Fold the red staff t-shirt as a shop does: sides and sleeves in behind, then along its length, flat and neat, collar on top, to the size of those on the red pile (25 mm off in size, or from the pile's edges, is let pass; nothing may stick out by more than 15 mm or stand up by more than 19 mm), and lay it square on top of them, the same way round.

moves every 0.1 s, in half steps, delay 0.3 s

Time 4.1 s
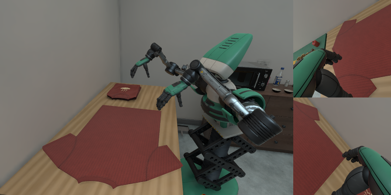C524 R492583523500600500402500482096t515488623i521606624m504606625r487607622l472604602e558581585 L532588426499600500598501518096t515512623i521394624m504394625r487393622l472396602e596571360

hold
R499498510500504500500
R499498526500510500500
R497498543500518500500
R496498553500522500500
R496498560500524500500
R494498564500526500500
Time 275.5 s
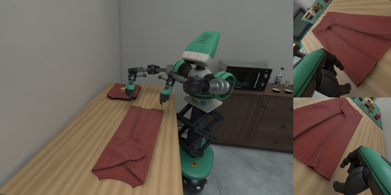C524 R476635542500600500490500401022t515521624i515572626m506544574r490540566l479539559e518599638 L537635528500600500553501585021t515478625i515428625m506457574r490460566l478461560e574575470

R506510487 L500504500e502482504
R506512487 L501504498500498500500e502484504
R508512485500498500500 L500504497e503484503
R509512484i500499500 L500504497500498500500e502484507
R508514485 L501504498e503480505
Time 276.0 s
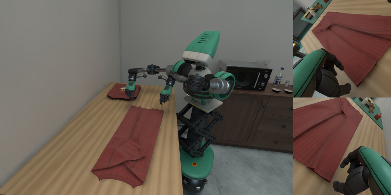C524 R477636540500600500489500401021t515522624i515572626m506544574r490540566l479539559e517600637 L537636528500600500553501585021t515478625i515428625m506457574r490460566l478461560e574572470

R508518485 L501506498e502484507
R508518485500498500500t500501500 L500504497500498500500e500492506
R509518487t499500500i500499500 L498506499e500498500
R508518488t500501500 L500504497
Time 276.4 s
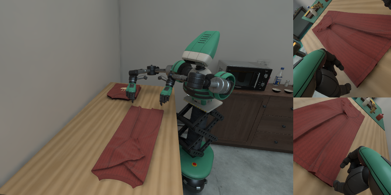C524 R478639537500600500490500400021t515522624i515571626m506544574r490540566l479539559e516601635 L537637528500600500552501586021t515478625i515428625m506457574r490460566l478461560e575569471

R509520489 L501506498500498500500i500501500
R511526491 L501506498
R511528491 L500506497500498500500
R509528492 L500506497
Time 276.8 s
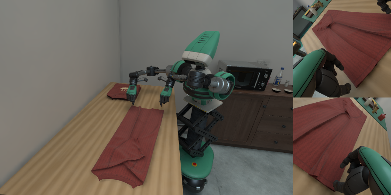C524 R480643534500600500491500400020t515522624i515571626m506544574r490540566l479539559e516602633 L537638527500600500551501586021t515478625i515428625m506457574r490460566l478461560e575568472

R511528494 L500508497500498500500
R514518493 L501508498
R521510494 L500506497500498500500t500499500
R529504494 L500506497500498500500
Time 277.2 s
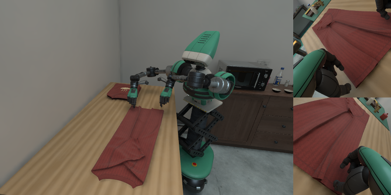C524 R482649533500600500491500400019t515523624i515571626m506544574r490540566l479539559e516604633 L537639527500600500550500587021t515478625i515428625m506457574r490460566l478461560e575569471

R538502493 L500506497
R541500493 L501508498500498500500
R538500493 L501508498
R528498495 L500508497500498500500
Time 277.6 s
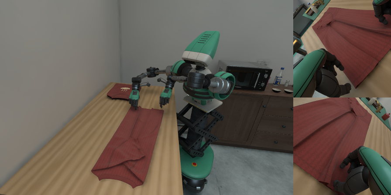C524 R486651531500600500491500400019t515523624i515571626m506544574r490540566l479539559e516605633 L537641526500600500548500587020t515478625i515428625m506457574r490460566l478461560e575569471

R517494499 L500506497500498500500
R509482502 L500506497
R503470503 L500508497500498500500
R499470504 L500508497
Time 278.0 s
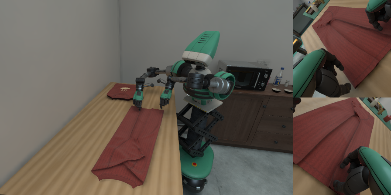C524 R493651530500600500491500400019t515523624i515571626m506544574r490540566l479539559e517605634 L537642526500600500547500588020t515478625i515428625m506457574r490460566l478461560e574570471

R498478506 L500506500500498500500
R489488506 L500506500500498500500
R481492507 L501506498500498500500i500501500
R472496508 L500508497
